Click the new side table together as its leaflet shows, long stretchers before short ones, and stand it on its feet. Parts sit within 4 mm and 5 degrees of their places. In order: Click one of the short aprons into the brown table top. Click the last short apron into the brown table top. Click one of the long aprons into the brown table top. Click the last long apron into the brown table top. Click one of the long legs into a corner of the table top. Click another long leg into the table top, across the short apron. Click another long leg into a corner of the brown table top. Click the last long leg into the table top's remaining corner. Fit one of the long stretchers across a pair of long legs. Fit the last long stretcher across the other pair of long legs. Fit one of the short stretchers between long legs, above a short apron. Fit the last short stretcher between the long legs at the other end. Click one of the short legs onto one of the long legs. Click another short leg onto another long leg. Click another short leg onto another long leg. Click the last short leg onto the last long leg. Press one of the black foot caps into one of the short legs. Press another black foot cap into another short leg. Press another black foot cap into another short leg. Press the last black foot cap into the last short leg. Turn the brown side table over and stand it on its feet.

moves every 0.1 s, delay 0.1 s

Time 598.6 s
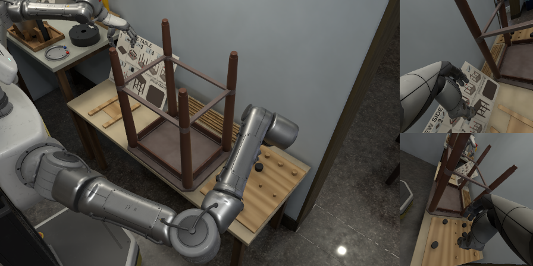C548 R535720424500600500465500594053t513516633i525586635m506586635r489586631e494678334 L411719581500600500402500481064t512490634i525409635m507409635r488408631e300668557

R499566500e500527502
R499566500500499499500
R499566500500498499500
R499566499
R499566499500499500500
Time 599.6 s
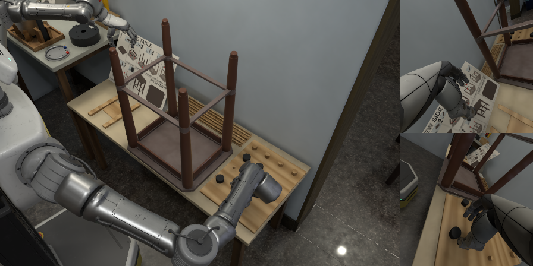C548 R535785424500600500461500592053t513516633i525586635m506586635r489586631e492710340 L411719581500600500402500481064t512490634i525409635m507409635r488408631e300668557

R499512499
R499504500
hold
hold
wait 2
R500507500t500502500i500498500m500499500r500498500
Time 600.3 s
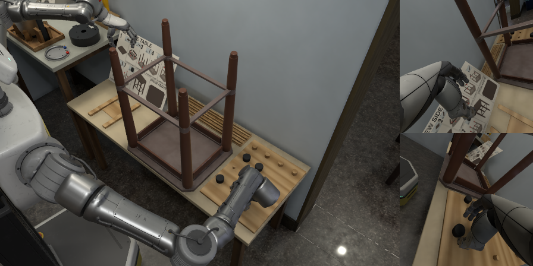C548 R535790424500600500461500592053t513516633i525586635m506586635r489586631e491713342 L411719581500600500402500481064t512490634i525409635m507409635r488408631e300668557

R499516500t501505500i500495500m500495500r500495500
R499518500r500495500
R500514500500500500500i500495500m500495500r500495500
R499510500t500503500i500496500m500495500r500495500
R499507499t500503501i500496500m500495500r500495500
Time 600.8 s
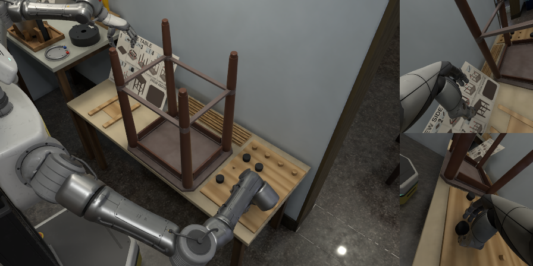C548 R535797424500600500461500592044t514521633i525580635m506581635r489581631e491717344 L411719581500600500402500481064t512490634i525409635m507409635r488408631e300668557

Ri500496500m500495500r500495500
Rt500503500i500496500m500496500r500495500
R499499500t501505500i500496500m500496500r500495500
Rt501505500i500496500m500496500r500495500
Rt500499500i500496500m500495500r500495500
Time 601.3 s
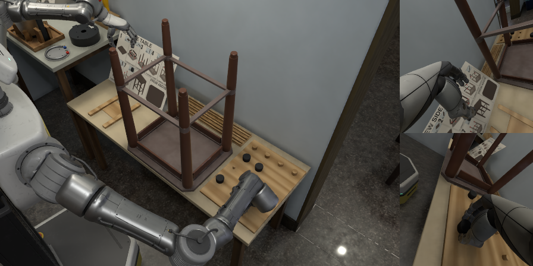C548 R535799424500600500461500592032t514525634i525574635m506573635r489572631e490718345 L411719581500600500402500481064t512490634i525409635m507409635r488408631e300668557

Rt501507498m500499499r500497500
R499498500t502523494i499490497m500496498
R499488500t504537487i498483494m500492497
R500474499t504538485i497479492m500488496
R500455499500502500500t504536485i497477492m500486495
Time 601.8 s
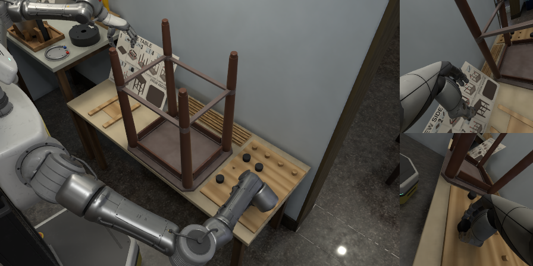C548 R535797424500600500461500592027t515529634i526573635m506573635r489568631e491717344 L411719581500600500402500481064t512490634i525409635m507409635r488408631e300668557

R500441500501504500500t504536486r500498500e505467484
R500432499501506500500t504535486
R499429499502508500500t504536486
R499429499502509501500t504536485
R499429499502509501500t504536485
